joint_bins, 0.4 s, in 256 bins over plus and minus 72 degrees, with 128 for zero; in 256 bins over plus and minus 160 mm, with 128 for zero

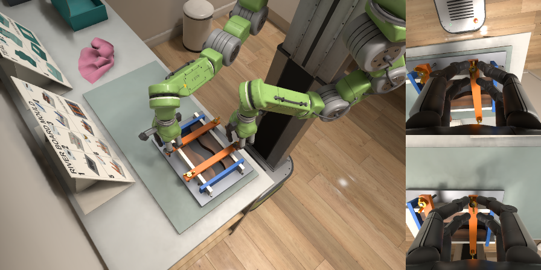R joints -18 4 67 34 131 133 -122, 546 -48 944, 0 0 -100, 1 -100 0, 11, tips 18 -13 146, 18 13 147, -18 13 147, -18 -14 147. L joints -25 -44 71 89 111 159 37, 338 78 935, 0 0 -100, 15 99 0, 11, tips 18 13 147, 18 -14 147, -18 -13 147, -18 13 147. Torso joints 751. Base. Camera 794 357 1789, -37 -37 -85, -78 62 7

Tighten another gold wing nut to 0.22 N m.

128 125 129 128 130 125 119 22 128 128 128 128 128 128 128 128 128 128 128 128 128 128 127 127 134 121 134 1 128 123 128 128 134 128 128 133 128 128 123 128 127 128 128 128
